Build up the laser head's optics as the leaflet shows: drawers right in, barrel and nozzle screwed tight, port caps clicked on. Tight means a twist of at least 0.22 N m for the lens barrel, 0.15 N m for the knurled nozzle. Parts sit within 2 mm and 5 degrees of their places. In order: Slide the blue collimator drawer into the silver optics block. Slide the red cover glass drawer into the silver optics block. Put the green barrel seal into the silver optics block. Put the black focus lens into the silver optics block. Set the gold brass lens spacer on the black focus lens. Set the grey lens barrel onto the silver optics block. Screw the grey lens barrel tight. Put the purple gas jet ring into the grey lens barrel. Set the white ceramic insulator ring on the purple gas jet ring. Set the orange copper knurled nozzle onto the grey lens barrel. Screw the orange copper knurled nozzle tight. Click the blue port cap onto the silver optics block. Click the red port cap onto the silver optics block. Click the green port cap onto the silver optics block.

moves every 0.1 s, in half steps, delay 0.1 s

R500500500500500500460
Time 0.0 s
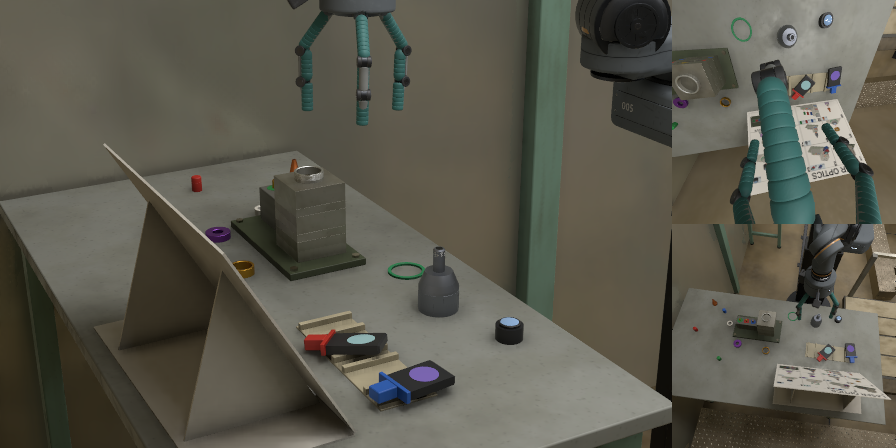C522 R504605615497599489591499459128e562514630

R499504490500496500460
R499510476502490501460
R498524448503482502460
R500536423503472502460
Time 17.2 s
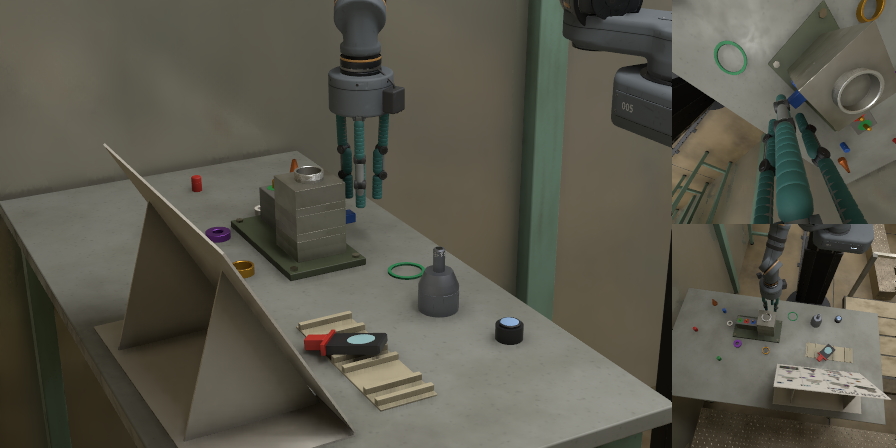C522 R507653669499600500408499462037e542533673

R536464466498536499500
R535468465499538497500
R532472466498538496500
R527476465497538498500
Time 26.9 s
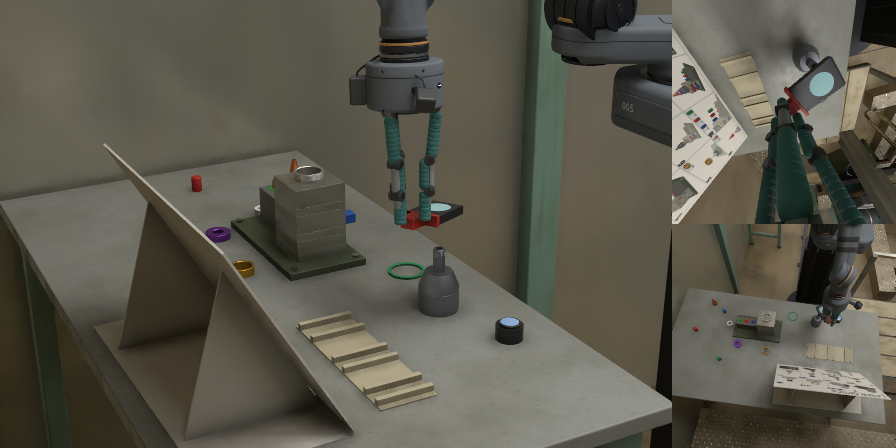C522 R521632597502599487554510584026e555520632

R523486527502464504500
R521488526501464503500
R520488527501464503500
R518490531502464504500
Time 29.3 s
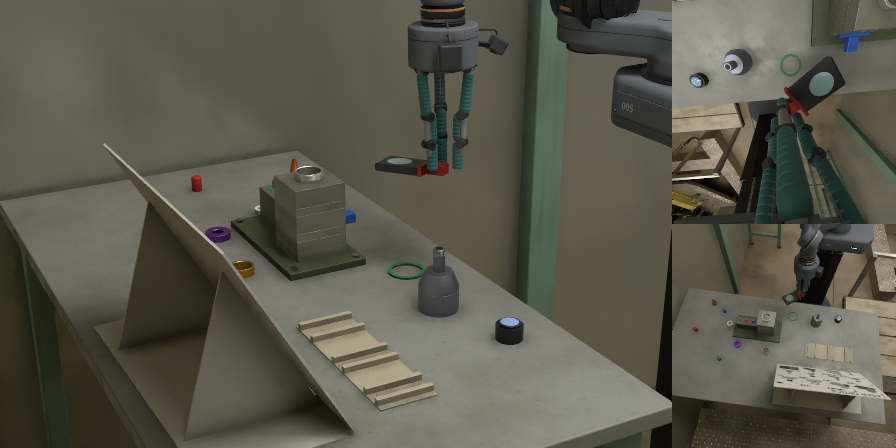C522 R536631645501600495409503541026e569512663

R493518551503464502500
R492520549502464501500
R491522551502464501500
R488522555503462502500
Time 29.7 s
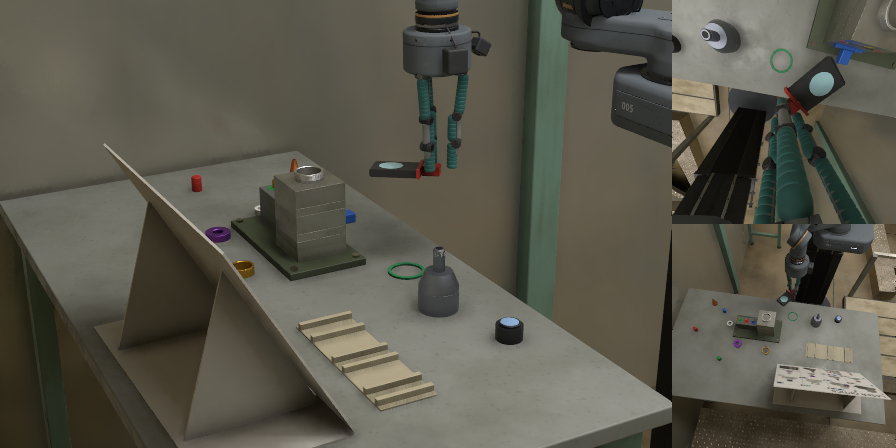C522 R535635655501600497401502517026e566514669

R484524554502464504500
R481526555502464501500
R478528555502464501500
R475530557503464502500
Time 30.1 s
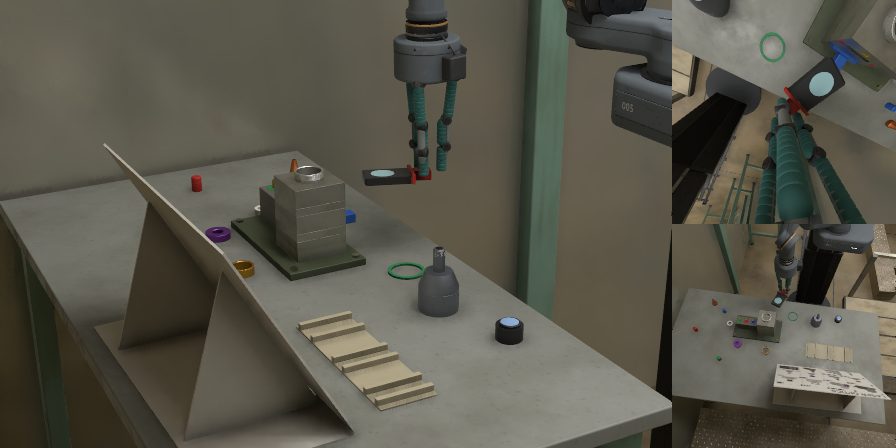C522 R531641668502600498401502485026e561518675

R471530552503466502500
R468528541501470503500
R471518522501482503500
R475506505502492501500
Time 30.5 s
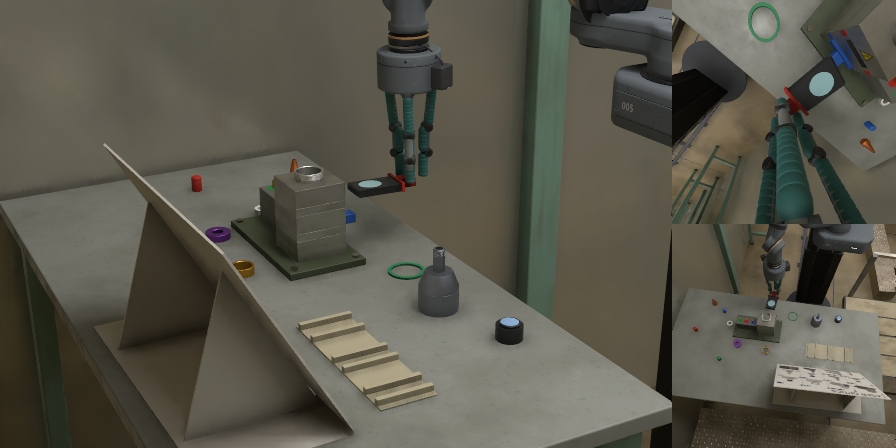C522 R525648679502600500408501460026e554524681

R487500498
hold
hold
R500498500
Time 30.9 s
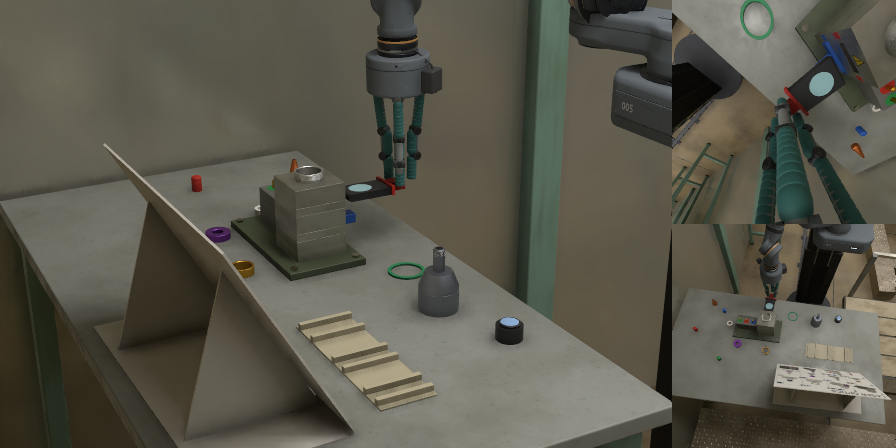C522 R521649680501600501410502457026e552525681

hold
hold
hold
hold
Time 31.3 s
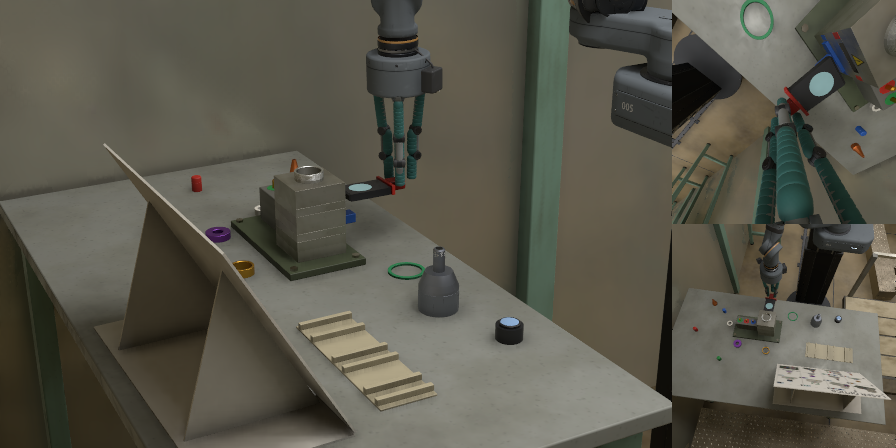C522 R521649680501600500410501457026e552525681

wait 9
R493500496501496503500
R487498494503492507500
R484498492
R485498493
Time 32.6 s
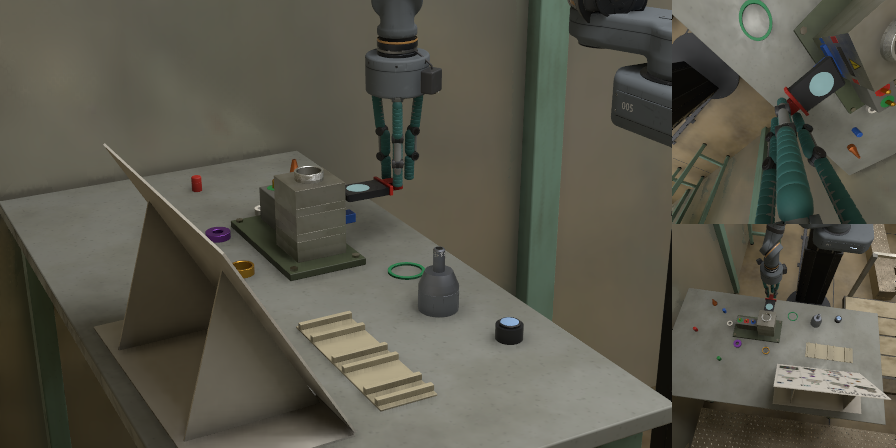C522 R520649679499600501411500454026e552525680

R485500493
R485500493
R478500490
R471500486
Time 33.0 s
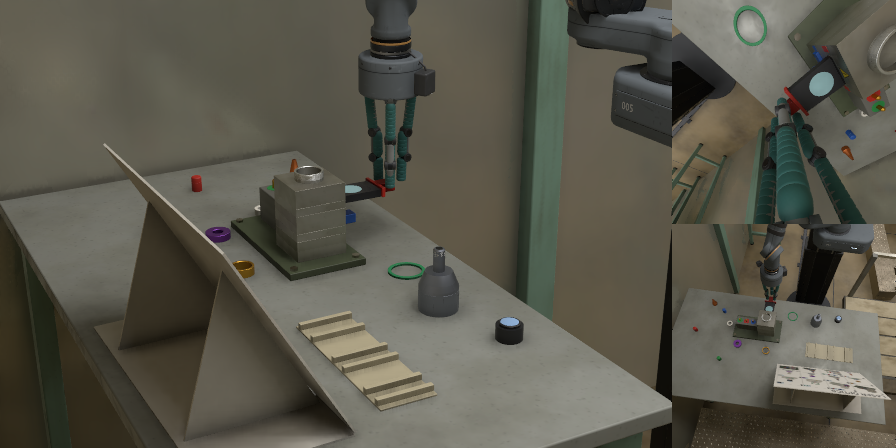C522 R517649678499600502411500454026e550526678

R464500482
R463500483e488516492
R465500484
R468500484
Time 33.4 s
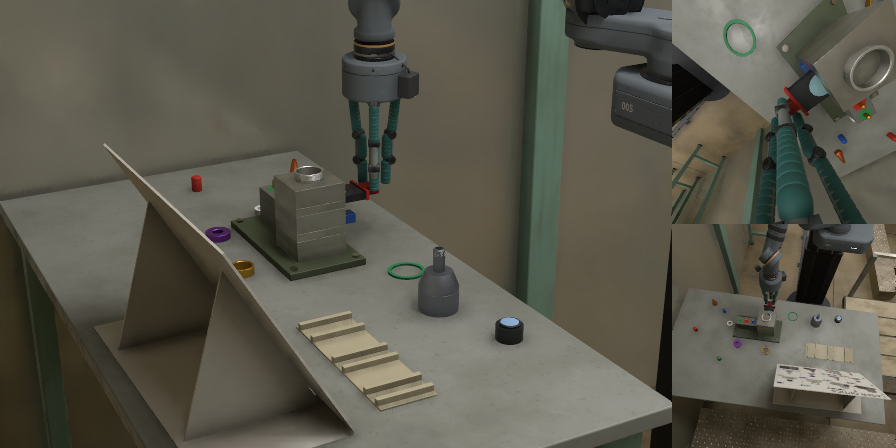C522 R510649674499600502411500454026e547529676

R464500482
R466502483
R476502489
R485502493
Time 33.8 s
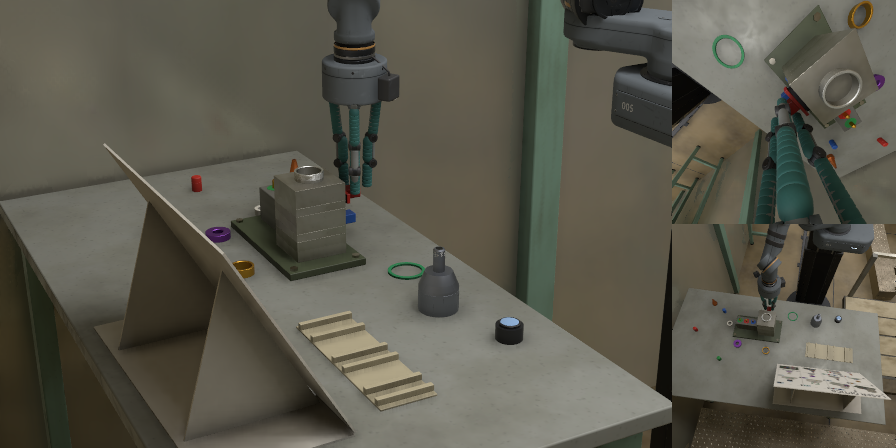C522 R503649671499600502411500454026e543532673

hold
hold
hold
R498502499
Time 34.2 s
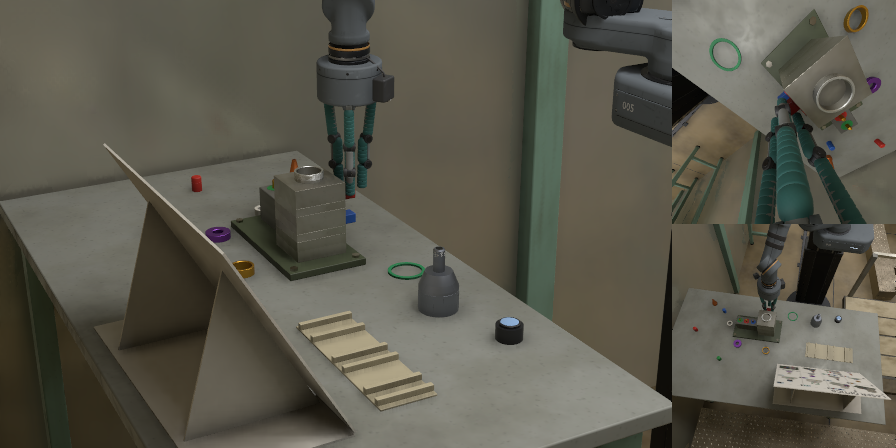C522 R501649670499600502411500453026e542532673

hold
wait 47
R498500499499500502514
hold
R500502500
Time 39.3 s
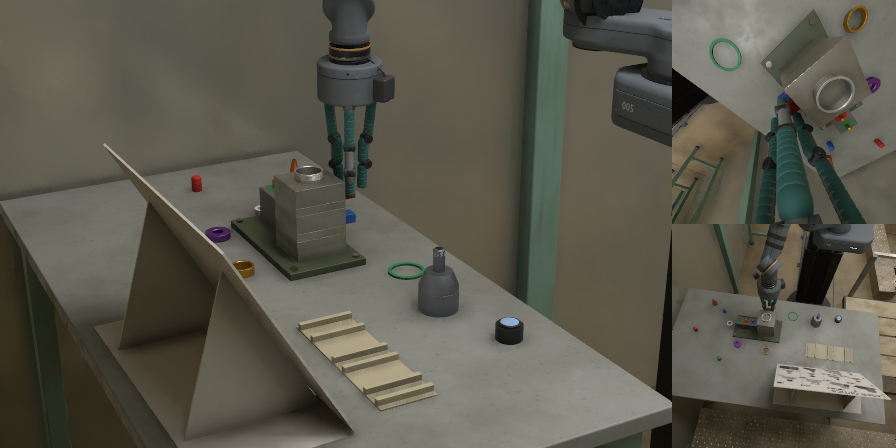C522 R501649670498600502412499453028e543532673

hold
R501498503
R505488503
R511476505
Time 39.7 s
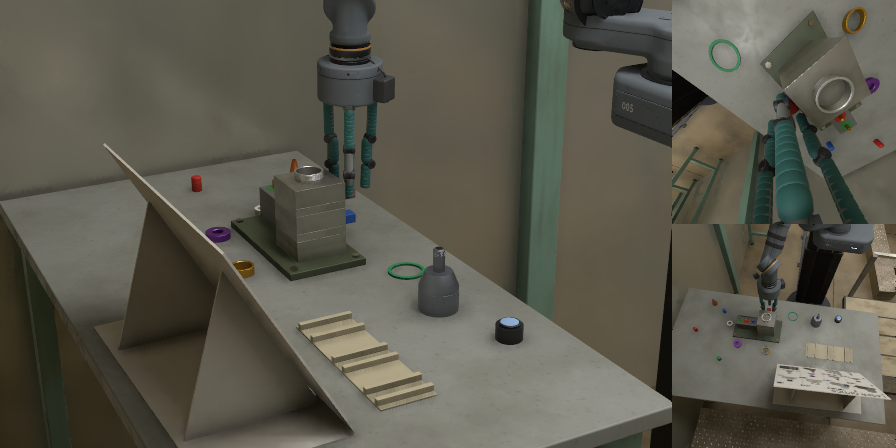C522 R501649670498600502412499453040e543532673

R521468501500498500500
R529468495499494497500
R537482476499486497500
R543502456499480497500
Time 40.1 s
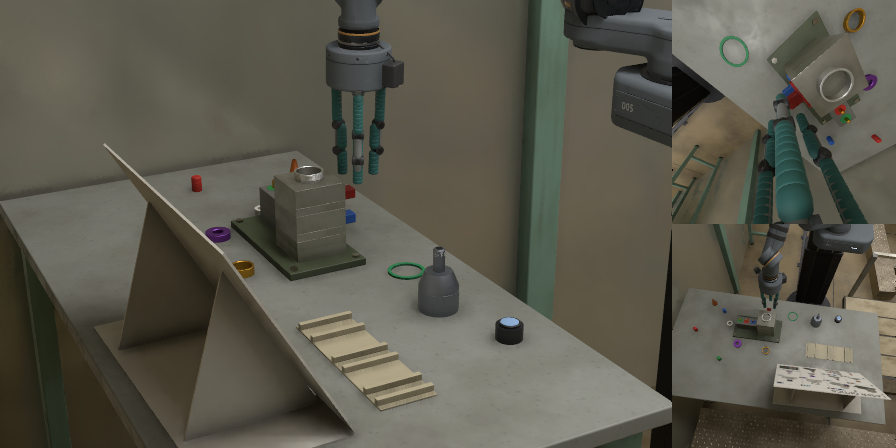C522 R504644671498600502412499452040e548527674

R546524440499474497500
R546540432499472497500
R542550432499472497500
R539558437498474499500
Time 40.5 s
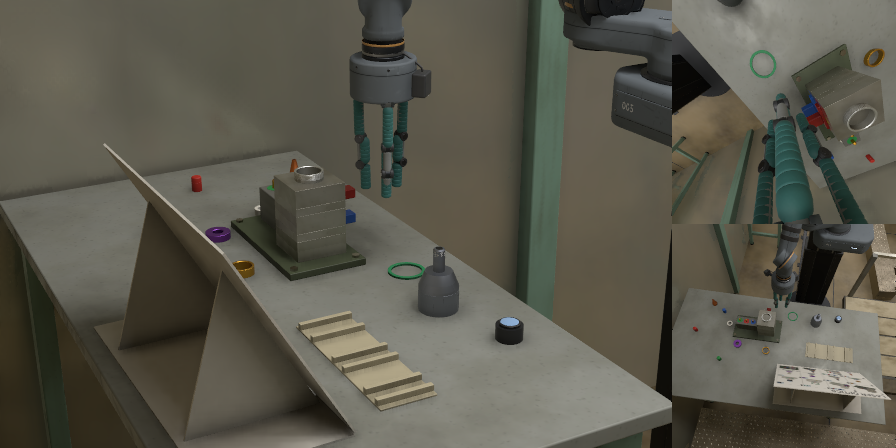C522 R515647658499600501423500436040e550526666

R532566447498478499500
R523566458498484499500
R514554475498490499500
R505534492
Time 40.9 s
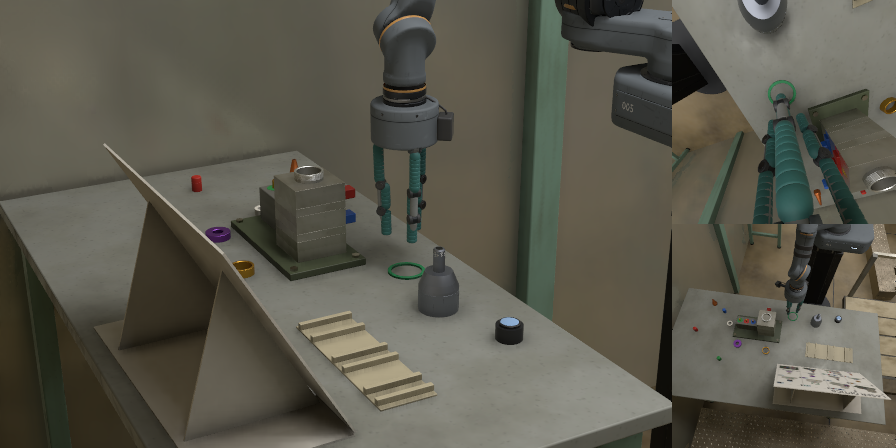C522 R522659647500600501434501425040e545534655

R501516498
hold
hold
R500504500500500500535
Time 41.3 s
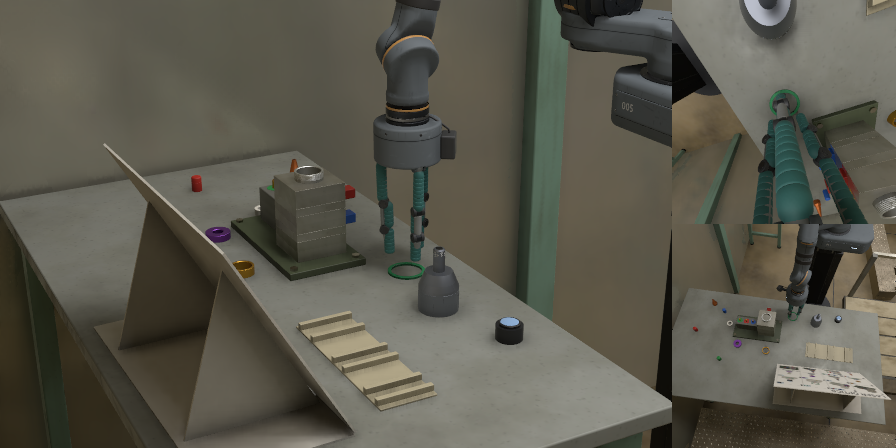C522 R523666645500600500436500423040e542537653

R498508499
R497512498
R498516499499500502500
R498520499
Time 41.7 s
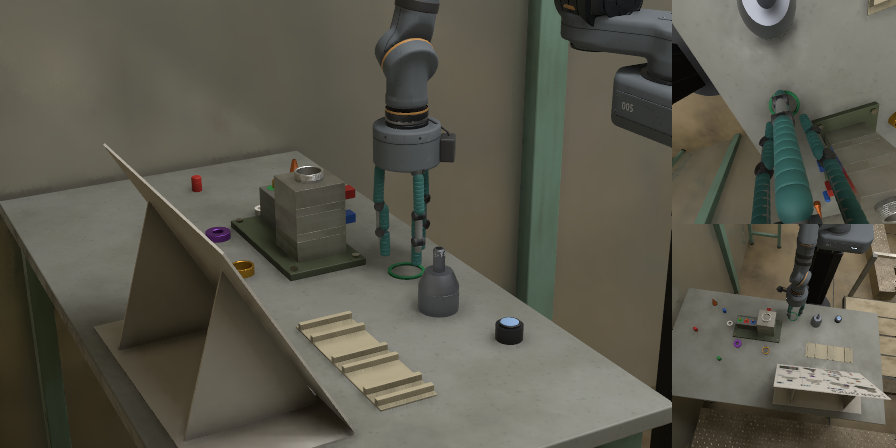C522 R522668645500600500436500423056e542539653

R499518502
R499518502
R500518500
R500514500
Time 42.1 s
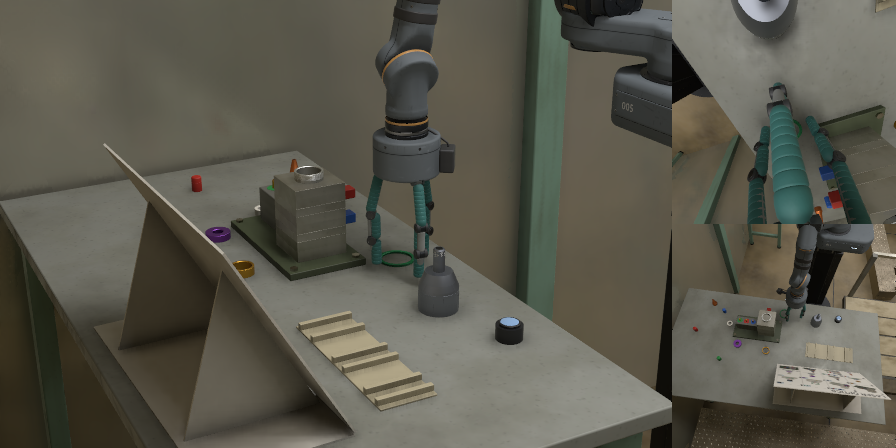C522 R522672645500600500436500423075e540542652

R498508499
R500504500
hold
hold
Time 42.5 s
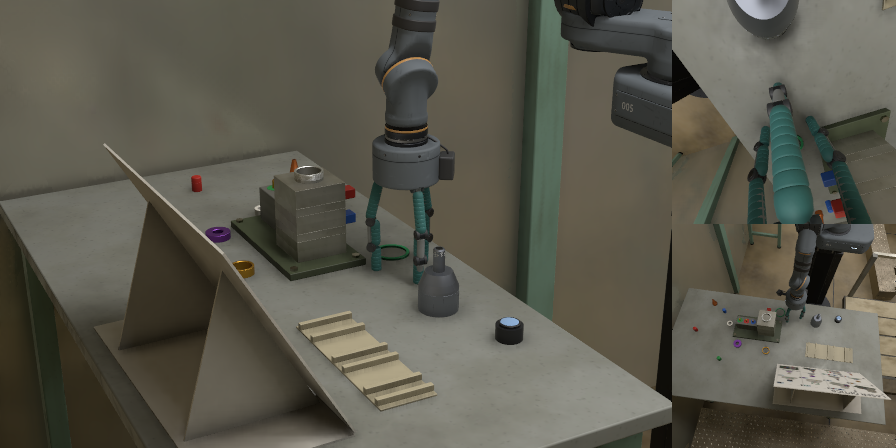C522 R522674645500600500436500423075e539544652

R500486500
R500468500
R508456503500502500500
R517452506500506500500
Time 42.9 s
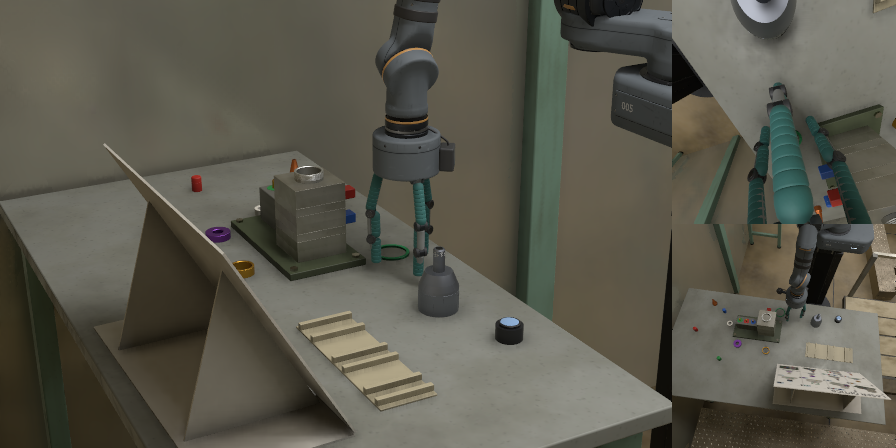C522 R522671645499600500436499423075e540541653

R530452517501518498500
R537454527501528498500
R534466532498534499500
R523476531498536499500e526478534
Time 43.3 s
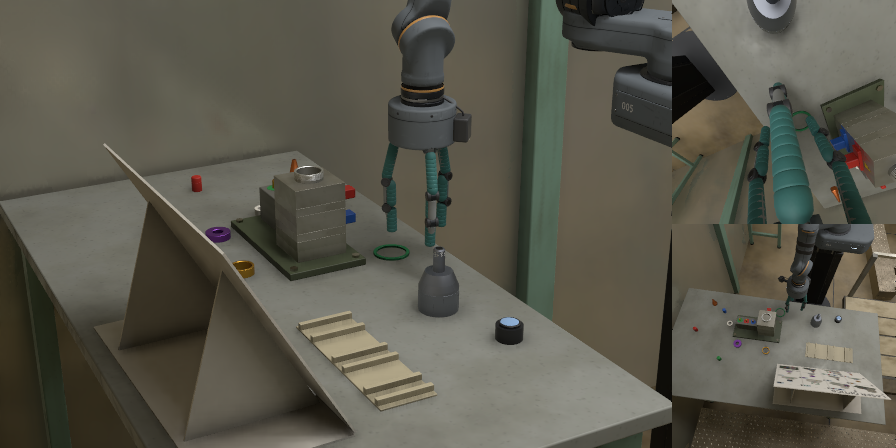C522 R529659649499600500425499434075e548531657

R505486532501536498500e515490529
R491496532501536498500
R475508531501536498500
R460516532501534498500
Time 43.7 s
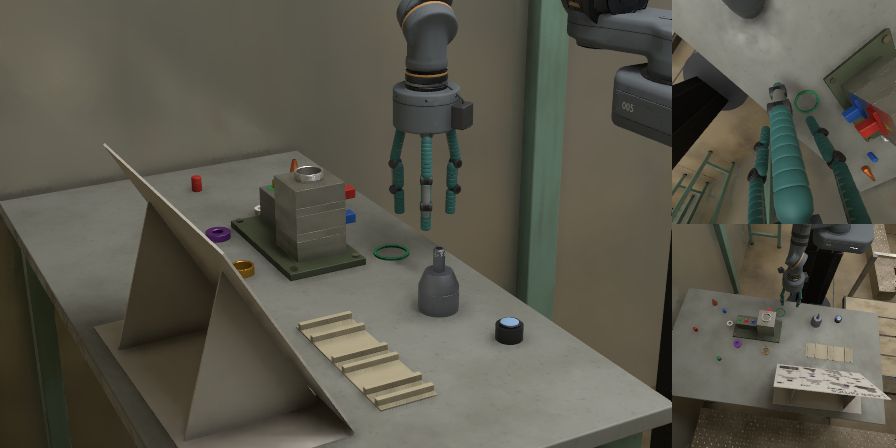C522 R529657656500600500409500458075e551528663

R448528528500532500500
R446536524500528500500
R461536515502518501500
R482528505
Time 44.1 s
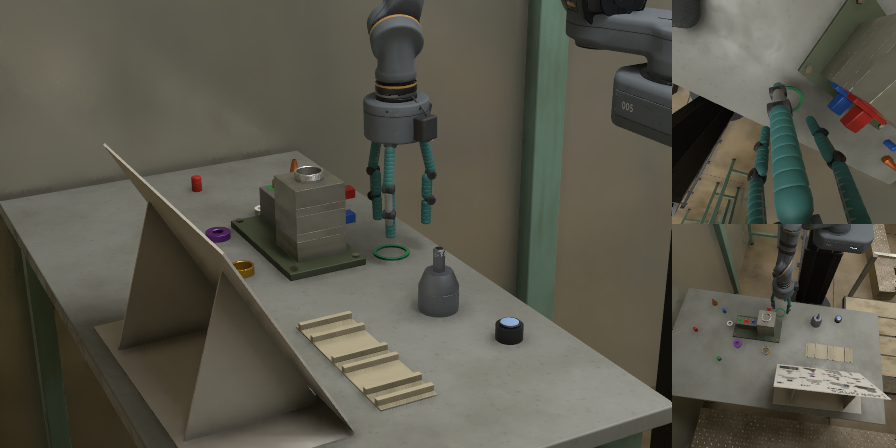C522 R519663662501600500402501480075e543535668

R494516501
hold
R500500500500500500500
hold
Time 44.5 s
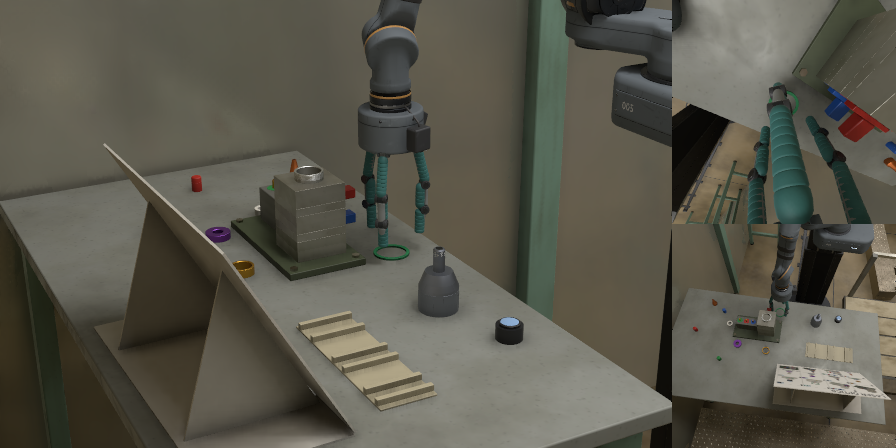C522 R517666663500600500402500481075e540538667

hold
R502508501
R502518501
R500526500499500502500
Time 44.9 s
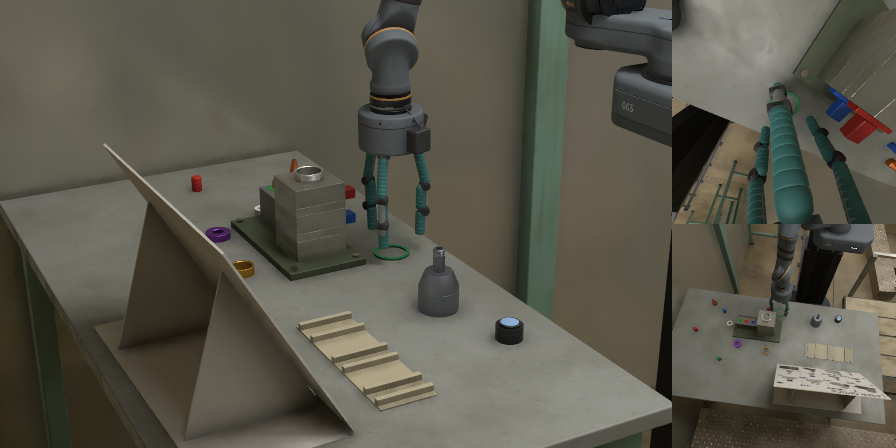C522 R518667663500600500402501481075e540539667

R498530499
R500526500
R500520500
R497510501
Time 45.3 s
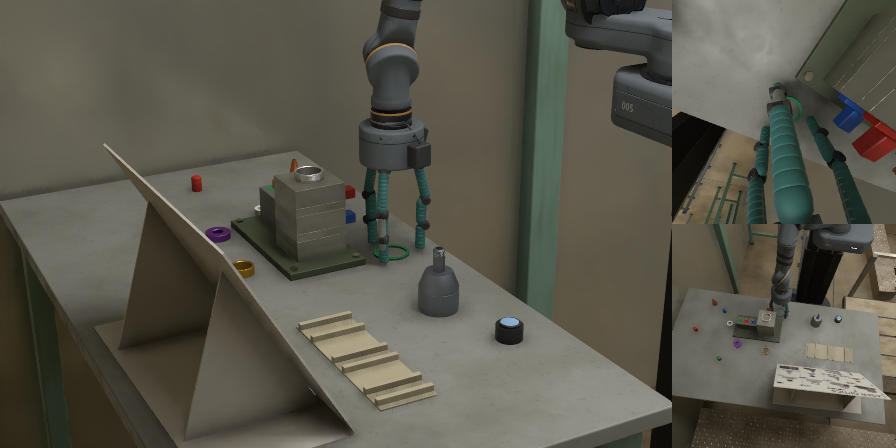C522 R517673662500600500402500481075e537543667

R500504500
hold
hold
R500500500500500500460
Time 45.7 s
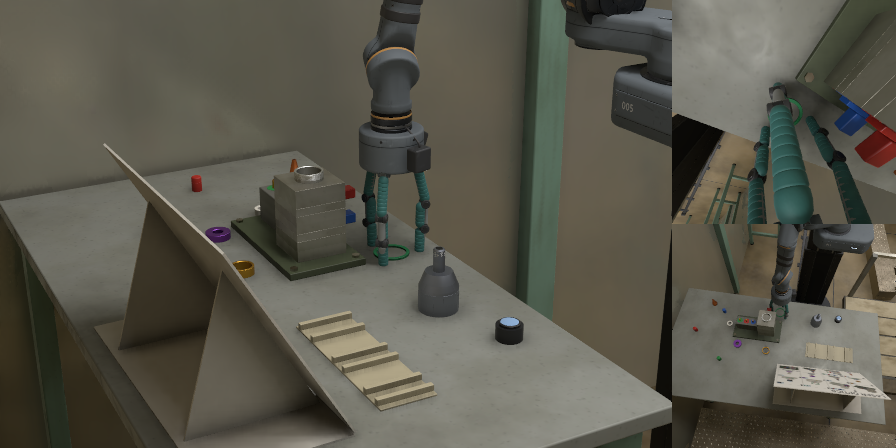C522 R517674662500600500402499481075e537545667

R500502500500500500460
R500502500500500500460
R500502500500500500490
R500502500500500500460
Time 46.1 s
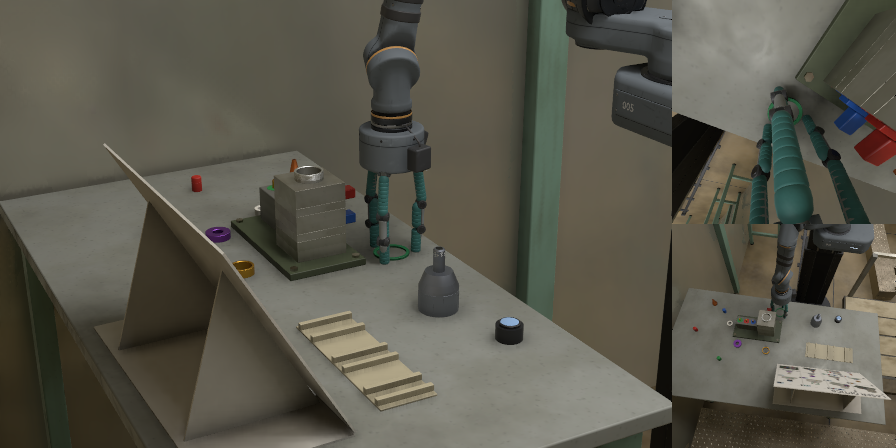C522 R517674663499600500402499481059e537544667

R498504499500500500460
R498504499500500500460
R500500500500500500490
R500488500500500500490
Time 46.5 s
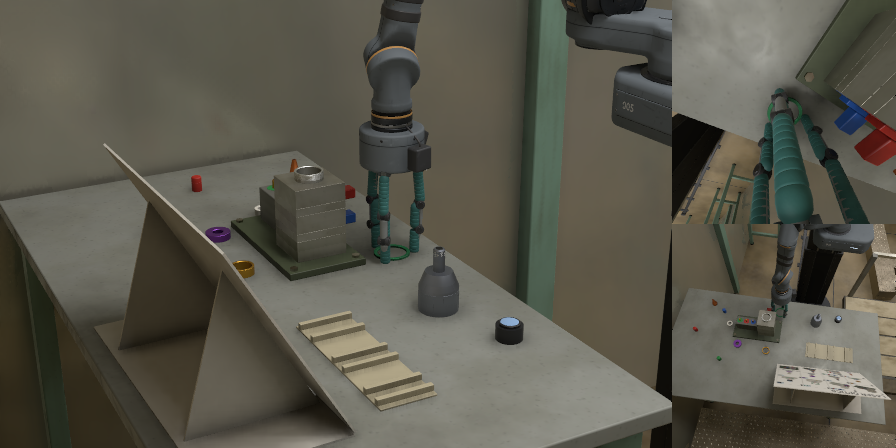C522 R517674663499600500402499481056e537544667

R500468500500502500490
R504438501500508500500
R509414501500514500500
R504402501499520497500
